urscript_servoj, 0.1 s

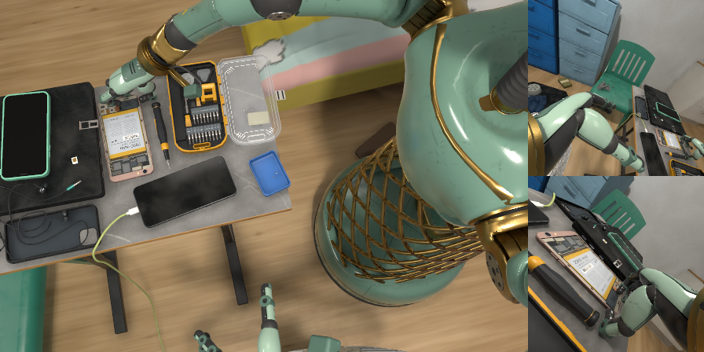R joints 116 0 -20 84 -53 25 57, 539 -246 1, 16 1 -99, 99 3 16, 18, tips 14 18 91, 14 60 92, 5 37 63. L joints 170 22 -14 120 -109 30 150, 425 166 212, 19 -87 -45, -88 -35 32, 81, tips 13 10 103, 18 -89 104, 3 -89 105. Torso joints 419. Camera 398 200 853, -7 -29 -95, -97 22 0
servoj([2.0215, -0.0021, -0.3479, 1.4624, -0.9273, 0.4429, 0.9890]) # right
rq_move(199) # right
set_thumb([0.014, 0.018, 0.091]) # right
set_index([0.014, 0.060, 0.092]) # right
set_middle([0.005, 0.037, 0.063]) # right
servoj([2.9709, 0.3762, -0.2509, 2.0892, -1.9077, 0.5304, 2.6181]) # left
rq_move(0) # left
set_thumb([0.013, 0.010, 0.103]) # left
set_index([0.018, -0.089, 0.104]) # left
set_middle([0.003, -0.089, 0.105]) # left
set_torso([0.419])

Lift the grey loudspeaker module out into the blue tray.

servoj([2.0177, -0.0230, -0.3747, 1.4915, -0.8488, 0.4938, 0.9386]) # right
rq_move(246) # right
set_thumb([0.014, 0.021, 0.090]) # right
set_index([0.015, 0.058, 0.091]) # right
set_middle([0.005, 0.036, 0.062]) # right
